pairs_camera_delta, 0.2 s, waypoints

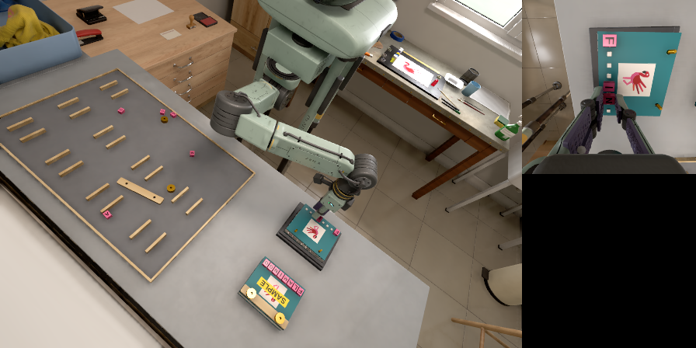R 190 124 842, -26 53 81, -58 58 -57, 18. Base. Camera 1554, 26 -54 -80

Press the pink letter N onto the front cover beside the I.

position x=-1 y=+0 z=+0 rotation rx=+0.0 ry=+0.0 rz=-0.1 grip=-18 | base forward=+0 left=+0 turn_left=+0.0
